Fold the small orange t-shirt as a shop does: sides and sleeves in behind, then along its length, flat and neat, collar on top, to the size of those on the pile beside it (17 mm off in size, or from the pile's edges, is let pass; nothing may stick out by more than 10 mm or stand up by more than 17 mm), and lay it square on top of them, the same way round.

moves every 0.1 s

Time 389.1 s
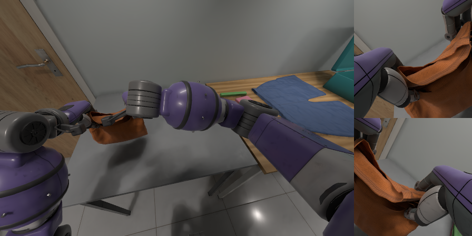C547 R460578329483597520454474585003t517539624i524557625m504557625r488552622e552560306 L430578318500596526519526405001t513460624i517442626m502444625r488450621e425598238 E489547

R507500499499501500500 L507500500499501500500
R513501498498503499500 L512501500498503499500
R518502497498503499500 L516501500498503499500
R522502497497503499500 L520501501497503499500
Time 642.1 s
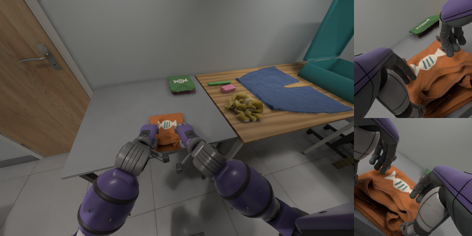C547 R504612324485592537470460587048t515515624i521579625m504579625r488579621e579600245 L476613323504596529503529404050t515486624i521420626m504420625r487420622e439605227 E489547

R506502507491500498500t500499500r500501500 L499504501496500499500m500501500r500501500
R506503509490500498500 L499504502495500499500t500495500i500503500m500501500
R506503509490500498500 L500504502495500499500t500499500i500501500m500501500r500502500
R505503508490500499500 L500505501495500499500t500496500i500502500m500502500r500501500e497498508
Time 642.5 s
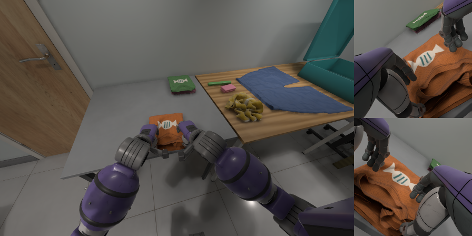C547 R506614328487596523469474592049t515515624i521579625m504579625r488580621e579598253 L476615324505597522504522403046t515483624i521423625m504422625r487421622e439604230 E489547

R503504507491500499500 L500505501496500499500t500501500i500501500m500501500r500501500e493497508
R501504505493500499500 L499504501497500500500m500501500r500501500e495497506
R500504503494500499500t500501500r500498500 L499504500498500500500t500501500r500502500e498499503
R500504502495500499500t500505500i500498501m500499500r500494500 L500504500498500500500t501495500i500502500m500501500e500500502
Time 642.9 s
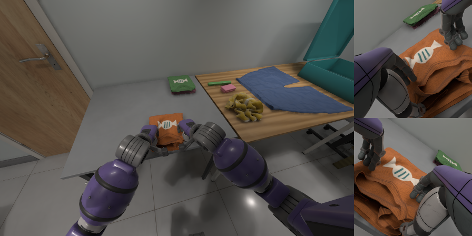C547 R507615329488598514469483594049t515515624i521579625m504579625r488580621e578597258 L476616324505598518504518402045t515484624i521423625m504423625r487422622e437603232 E489547

R500505503496500499500t500502500i500498500m500498500r500498500 L500504501498500499500t500498500m500502500r500502500
R500504503497500499500t500503500r500496500 L500503501498500499500t500497500i500502500r500506500
R500503502498500499500t500507499i500496499m500497499r500496500 Lt500494499i500505499m500503499r500507500
R500502502t501511498i500494499m500496499 L499501500t501489498i500507499m500504499
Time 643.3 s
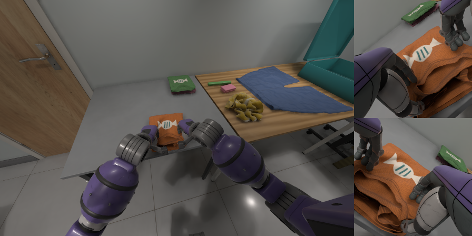C547 R507617330490599509469489594039t515521624i521575625m504576625r488573621e577597260 L476617324506599516504516401036t515477624i521428625m504426625r487429622e438603233 E489547

R500500502t501511498i500494499r500497500 L499501501i500506499r500503500
R500500502t500508499i500495500m500496500r500497500 Lt500493499i500505500m500504500r500502500
R500500502t500505499i500496500m500496500r500497500 L500500502501500500500t500496500m500503500r500503500
R500500502t500504500i500496500m500496500r500497500 Lt500496500i500503500m500503500r500503500
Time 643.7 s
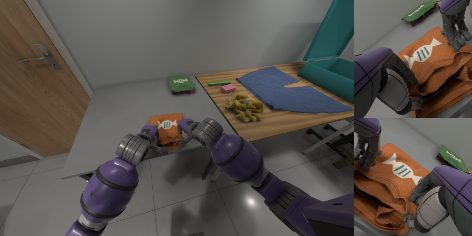C547 R507617331490599509469489594025t516531622i521569624m504572624r488570621e577597261 L476618324506598516504516401022t516469622i521434625m504430624r487432622e437603233 E489547

R500500503t500504500i500496500m500496500r500496500 L499500502501500501500t500496500i500504500m500503500r500504500
R500500503i500497500 L499500502t500496499i500504499m500504500r500504500
R500500503t500504499i500497500m500497500r500496500 L499500502501500500500t500496499i500504499m500504500
Rt500504499i500496500m500496500r500496500 L499500502m500504500r500503500
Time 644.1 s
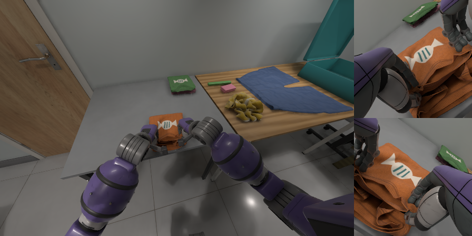C547 R507617332490599509469489594016t516535622i521564624m504567624r488565621e576597261 L475618325506598518504518402012t516464622i521438624m504435624r487437622e437603233 E489547

R500499502 L499500502t500497500i500502500
R499499502501500500500t500503500i500497500m500497500r500497500 Li500502500r500502500
Rt500503500i500497500m500498500 L499500501501500500500t500498500i500503500m500502500r500502500
R500500501501500501500t500503500m500498500r500498500 L499500501t500497500r500503500
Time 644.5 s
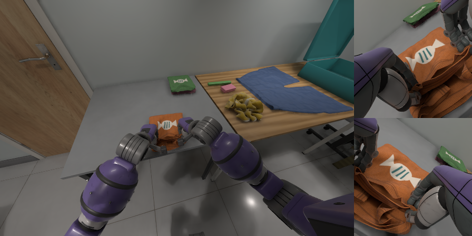C547 R507617333490599510469488594009t516538622i521561625m504564624r488562621e576597262 L475618326506598518504518402008t516462622i521441624m504437624r487440622e437603233 E489547

R500500501501500501500t500503499i500497499m500497499r500497500 Li500503500m500502500
R500500501502500500500t500504499i500497499m500497500r500497500 L500499501501500500500t500497500m500502500r500502500
R500499501503500500500i500497499 L499499501t500497499i500504499m500503499r500502500
R500499500503500501500 L499499501501500501500t500496499m500503500r500503500
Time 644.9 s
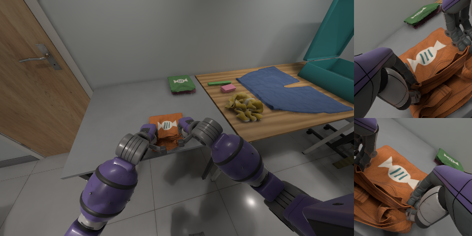C547 R507617333489599512469485594005t516540622i521559624m504561624r488559621e576597261 L475617326506598519504519402004t516460622i521442624m504440624r487442622e437603233 E489547

R501499500503500501500m500498500r500499500 Li500504499m500502500
R501500500503500500500t500503499i500497499 L500499501501500500500
R500500500503500500500r500499500 Lt500497499i499504499m500501500r500501500
Rr500499500 Lt500496499r500501500
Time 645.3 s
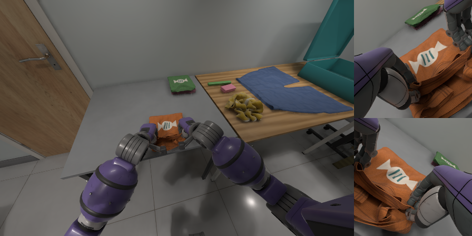C547 R507616333488598517469480593004t516540622i521558624m504560625r488557621e577597259 L475617327505598521504521402002t516459622i521442624m504442624r487445622e437603233 E489547

Rr500499500 Li500504499m500501500
L500500500i500505499m500501500r500501500
Rt500504499 Lm500502500
Lt501496499r500501500
Ri500497500m500498499 Li500505498r500501500
Rr500499500 Lt501495498i500506498r500501500
R500499500501500500500 Lt500494498m500502499r500501500
R500498500t500504499 L500498500501500500500
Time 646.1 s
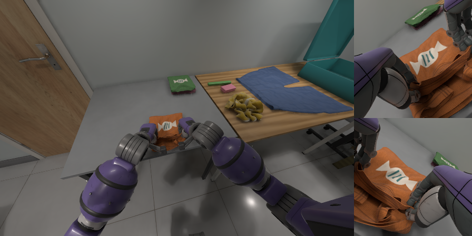C547 R507616333488598518469480593003t516540622i521558624m504559624r488556621e577597259 L475617327505598521504521402001t516459622i521443625m504443625r487447622e437603233 E489547

R501497500501500501500i500497499 L500496499
R501494499502500501500t500505499m500498500 L500495498502500501500
R500493498503500501500r500499500 L500493498503500501500
R500492498503500500500i499496499 L500492499503500501500
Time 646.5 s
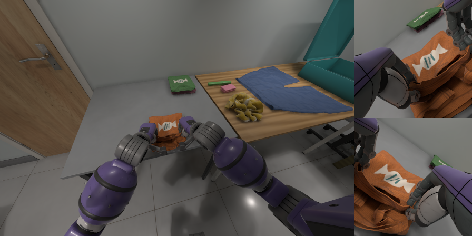C547 R507614333487597520469476592003t516541623i521558624m504559625r488556621e578597258 L475615326504597524504524403000t516459622i521443625m504444624r487447622e437603232 E489547

R500492499503500500500t500505498m500497499r500499500 L500492499503500500500
R500493499503500500500t500506498r500499500e504498500 L501494499503500500500
R501496499i500495499 L500496499
Rm500497499
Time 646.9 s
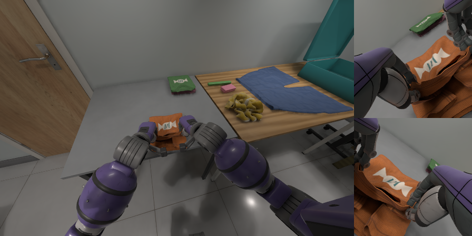C547 R507611333487596524469473591002t516541623i520558625m504559625r488554621e579597258 L475612326504596527504527404000t516459622i521443625m504444624r487447622e437603231 E489547

Rr500499500 L500499500
Ri500495498
Rt500507498m500497499
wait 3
Rr500499500e506495505
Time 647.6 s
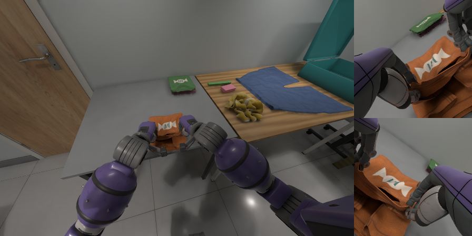C547 R507611333487596524469473591002t516541623i521557625m504558625r488553621e579597258 L475612326504596527504527404000t516459622i521443625m504444624r487447622e437603232 E489547

Re512490510
R500500500e513489511
R500498499502500501500e508495504 L500499499501500501500
R500497497503500501500e502502494 L500498497503500501500
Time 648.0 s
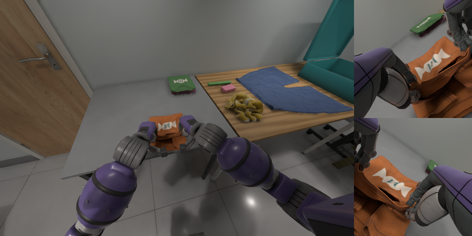C547 R507611332487596526469471591002t516541623i521557625m504558625r488553621e583593261 L475611326503596528503528404000t516459622i521443625m504444624r487447622e437603231 E489547

R501496495505500501500e501504489 L501496495505500501500
R502496494506500501500 L501495494507500501500
R502495493508500502500 L502495493508500501500
R502495492509500502500 L502495492508500501500
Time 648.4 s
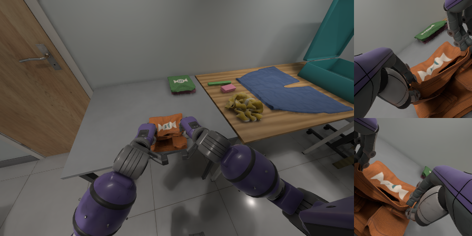C547 R508609330484592535470462587002t516541623i521557625m504558625r488553621e585595256 L475609324502592538503538408000t516459622i521443625m504444624r487447622e436604226 E489547

R502496492508500501500 L502496492509500502500
R502498492508500501500 L502498492509500502500
R501499492508500502500 L502500492508500501500
R502501492508500502500 L502501492507500501500
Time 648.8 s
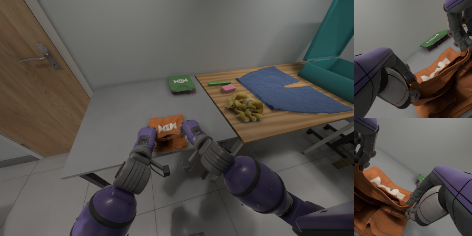C547 R508607327482587546471451582002t516541623i521557625m504558625r488553621e587596248 L476608321500587549502549413000t515459622i521443625m504444624r487447622e436605218 E489547

R502502492508500501500 L502502492507500502500
R502503492508500501500 L502503492508500502500
R501504491507500502500 L501504492508500501500
R502505491507500502500 L502504492507500501500e500499481
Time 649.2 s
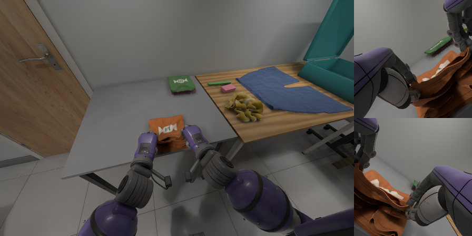C547 R509608324481581555472441576002t516541623i521557625m504558625r488552621e588596239 L477609318498581559501559419000t515458622i521443625m504444624r487447622e437605210 E489547

R502505492508500501500 L502504492507500501500e502499482
R502505492508500501500 L502505492508500501500e504499481
R501505493507500501500 L501505493508500502500e506499481
R501505494507500501500 L501505494507500502500
